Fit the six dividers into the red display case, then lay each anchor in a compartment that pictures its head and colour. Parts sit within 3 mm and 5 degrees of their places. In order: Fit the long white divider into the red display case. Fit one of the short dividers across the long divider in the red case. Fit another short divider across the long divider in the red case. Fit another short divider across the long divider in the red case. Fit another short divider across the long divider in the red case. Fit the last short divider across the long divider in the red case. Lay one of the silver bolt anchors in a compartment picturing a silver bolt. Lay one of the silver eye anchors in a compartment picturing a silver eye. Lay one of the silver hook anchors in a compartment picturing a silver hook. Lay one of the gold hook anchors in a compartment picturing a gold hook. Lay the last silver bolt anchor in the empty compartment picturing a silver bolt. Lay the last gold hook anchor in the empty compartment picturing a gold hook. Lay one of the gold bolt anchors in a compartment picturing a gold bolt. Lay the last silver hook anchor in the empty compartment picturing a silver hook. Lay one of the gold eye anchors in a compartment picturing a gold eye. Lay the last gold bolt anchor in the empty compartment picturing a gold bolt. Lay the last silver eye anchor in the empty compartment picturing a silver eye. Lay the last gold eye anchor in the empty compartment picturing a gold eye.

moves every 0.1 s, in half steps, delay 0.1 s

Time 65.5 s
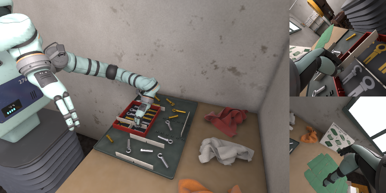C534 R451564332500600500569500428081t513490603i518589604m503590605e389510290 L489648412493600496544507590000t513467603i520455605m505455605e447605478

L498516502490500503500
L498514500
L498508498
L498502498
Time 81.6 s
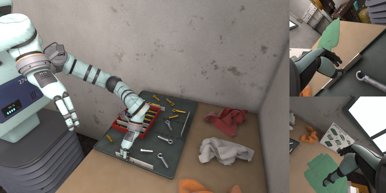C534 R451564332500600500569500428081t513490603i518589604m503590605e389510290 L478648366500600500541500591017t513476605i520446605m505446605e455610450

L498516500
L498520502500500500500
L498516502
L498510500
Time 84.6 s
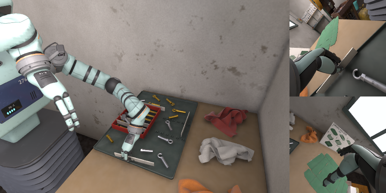C534 R451564332500600500569500428081t513490603i518589604m503590605e389510290 L478650368500600500541500591000t513465604i519451605m505454605e454611451

L500444555504502497500
L499462579504502497500t500496499
L498484597506502497500
L499494605508502499500
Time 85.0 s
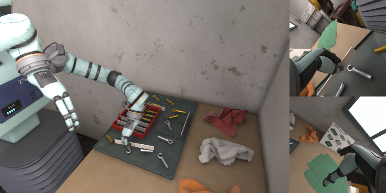C534 R451564332500600500569500428081t513490603i518589604m503590605e389510290 L478642384503600503541496591000t513465604i519451605m505454605e453605465

L500496607508500499500
L500498607508502497500e467484576
L500498607508502497500e464484572
L500498607508502497500t500495498m500504498
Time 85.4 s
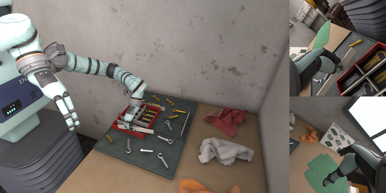C534 R451564332500600500569500428081t513490603i518589604m503590605e389510290 L479642407506600507542491590000t513465605i519451605m505454605e446601483

L500498607508502497500
L499498601506500497500
L499498591506500497500
L499498565506502499500
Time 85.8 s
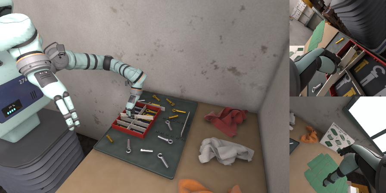C534 R451564332500600500569500428081t513490603i518589604m503590605e389510290 L479642429508599511542486590000t513464604i519451605m506454605e438595496

L499496536504502499500
L498496516
hold
hold
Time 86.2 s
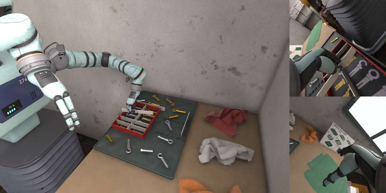C534 R451564332500600500569500428081t513490603i518589604m503590605e389510290 L479642435509599513543485589000t513465604i519451605m506454605e436593499

hold
L498498500502504500500
L498498500502510500500
L498496498504518501500
L500496498504524501500
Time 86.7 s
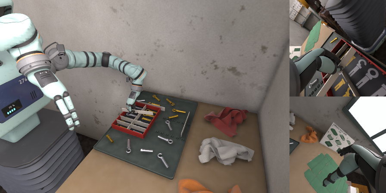C534 R451564332500600500569500428081t513490603i518589604m503590605e389510290 L479642435509599513548484586000t513465604i519451605m506454605e438593497

L500498498504520499500
L498498498502512500500
L498496500502506500500
hold
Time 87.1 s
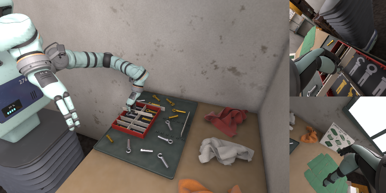C534 R451564332500600500569500428081t513490603i518589604m503590605e389510290 L480643435510598514558482579000t513465604i519451605m506454605e439593496

hold
hold
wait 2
L495496497
hold
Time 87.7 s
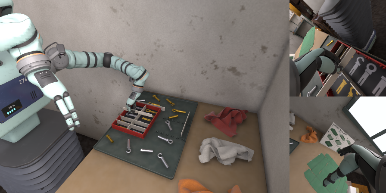C534 R451564332500600500569500428081t513490603i518589604m503590605e389510290 L480643435511598515559482579000t513465604i519451605m506454605e440593496

hold
hold
L498504498
L498508500502502500500
L498508500
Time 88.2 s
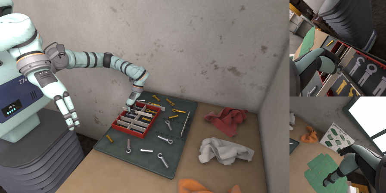C534 R451564332500600500569500428081t513490603i518589604m503590605e389510290 L480644435511598515559482579000t513465604i519451605m506454605e440593495

L498506498
L498504498
L498504498
L496502499
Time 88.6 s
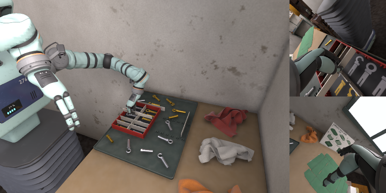C534 R451564332500600500569500428081t513490603i518589604m503590605e389510290 L480645435511598515559481578000t513465604i519451605m506454605e440594495

L494498501
L496498501
L498498498502500502500
L500500498503500504500
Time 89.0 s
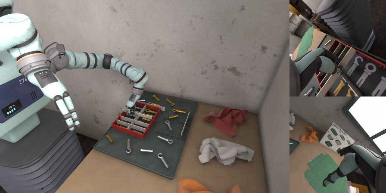C534 R451564332500600500569500428081t513490603i518589604m503590605e389510290 L479646435511598516559481578000t513465604i519451605m506454605e440594495

hold
L497498496
L495498495
L495498493498500500500
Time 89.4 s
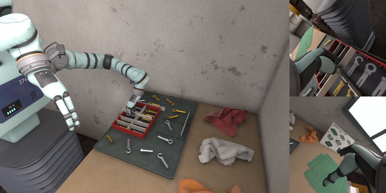C534 R451564332500600500569500428081t513490603i518589604m503590605e389510290 L479647434509598517560481578000t513465604i519451605m506454605e440595494

L495498495494500503500
L498498500487500506500
L501498506479500509500
L501500508477500509500
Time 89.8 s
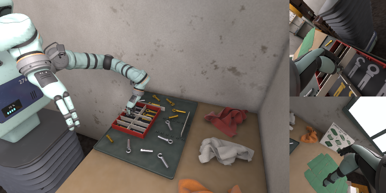C534 R451564332500600500569500428081t513490603i518589604m503590605e389510290 L479647434506599509560489579000t513465604i519451605m506454605e439596495

L501502508481500509500
L501500504489500506500
hold
hold
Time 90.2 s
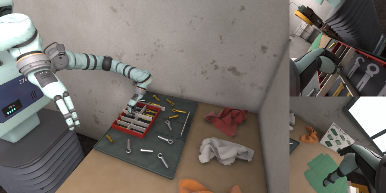C534 R451564332500600500569500428081t513490603i518589604m503590605e389510290 L480648435500600497560502580000t513465604i519451605m506454605e438598495

L498504500492500503500
L498514502487500506500
L498516502490500503500
L498514500
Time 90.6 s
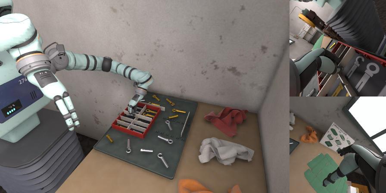C534 R451564332500600500569500428081t513490603i518589604m503590605e389510290 L480650435497600491560509579000t513465604i519451605m506454605e437600494

L498508498
L496502499
L496500499
hold
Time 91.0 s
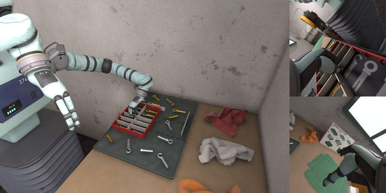C534 R451564332500600500569500428081t513490603i518589604m503590605e389510290 L480652435497600491560509579000t513465604i519451605m506454605e436601494

hold
Lt500497499m499503499
Lt500499500i500501500m500501500
Lt500501500i500499500m500499500
Lt500501500i500498500m500498500
Lt500502500i500497500m500498500
Lt500502500i500497500m500497500
Lt500507500i500494500m500494500
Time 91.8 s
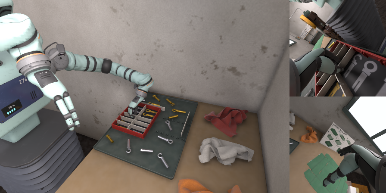C534 R451564332500600500569500428081t513490603i518589604m503590605e389510290 L480652435497600491560509579004t513467605i519449605m506452605e436601494

Lt500508500m500494500
Lt500507500i500498500
Li500501500
Lm500499500
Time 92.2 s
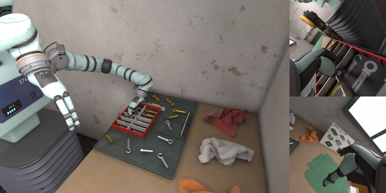C534 R451564332500600500569500428081t513490603i518589604m503590605e389510290 L480652435497600491560509579017t513474605i519444605m506446605e436601494

hold
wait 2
L498492498
L498480500
L500468500500498500500
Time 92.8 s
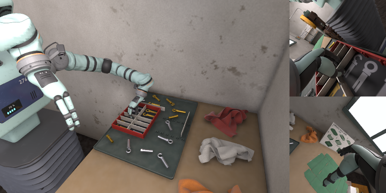C534 R451564332500600500569500428081t513490603i518589604m503590605e389510290 L480651435497600491560509579017t513475605i519446605m506446605e437600494

L509460495500490500500
L525458490500480500500
L552470482502460500500
L577488473504438499500
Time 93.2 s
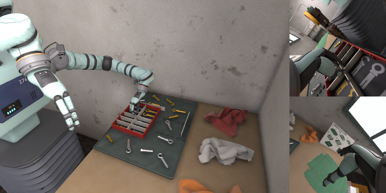C534 R451564332500600500569500428081t513490603i518589604m503590605e389510290 L486644433499600491546508588017t513475605i519446605m506446605e439597494

L592496466504424499500
L600496465504420499500
L604496464504418499500
L604496464504416499500
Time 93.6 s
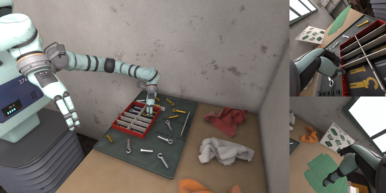C534 R451564332500600500569500428081t513490603i518589604m503590605e389510290 L508644426501600495489505599017t513475605i519446605m506446605e444599487

L604496464504416499500e537504448
L604496464504416499500
L602496463504416499500
L600496463504420499500
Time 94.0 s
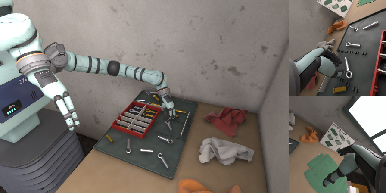C534 R451564332500600500569500428081t513490603i518589604m503590605e389510290 L531644419500600498433501574017t513475605i519446605m506446605e454598474

L584502469502432500500
L563510477502448500500
L536514487504468497500
L513514494501486496500
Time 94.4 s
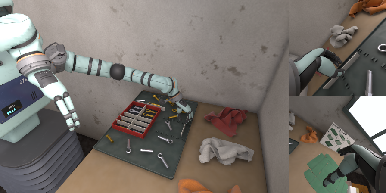C534 R451564332500600500569500428081t513490603i518589604m503590605e389510290 L546646414499600499409499542017t513475605i519446605m506446605e460596458

R496496501 L500508498502496498500
hold
hold
hold
L498502498500500498500
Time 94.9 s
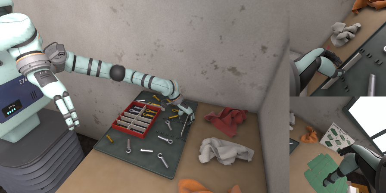C534 R451564332500600500569500428081t513490603i518589604m503590605e389510290 L546648414499600500409499541017t513475605i519446605m506446605e460596457

L496508499
L496514499
L496518499
L498514498
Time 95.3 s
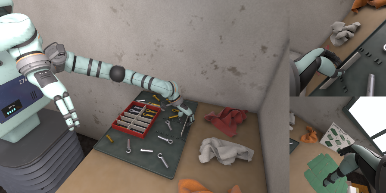C534 R451564332500600500569500428081t513490603i518589604m503590605e389510290 L546651413500600500409500541017t513475605i519446605m506446605e460598456

L498508500
hold
L496498499
hold
